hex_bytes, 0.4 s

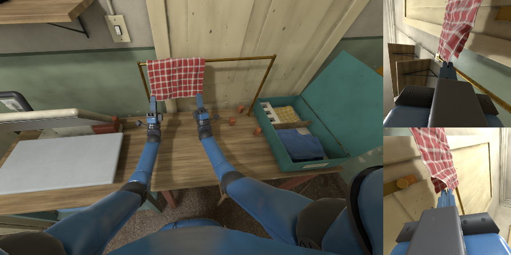R 37 524 603, -19 -72 67, 20 -69 -69, 2. L -195 524 580, 2 -72 69, 2 69 72, 2. Base. Head -6 53. Camera 828, 0 80 60, 100 0 0

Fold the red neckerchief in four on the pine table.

7FF8147F8800800800FFF8017F37FD800800800FFF5BC801800800800
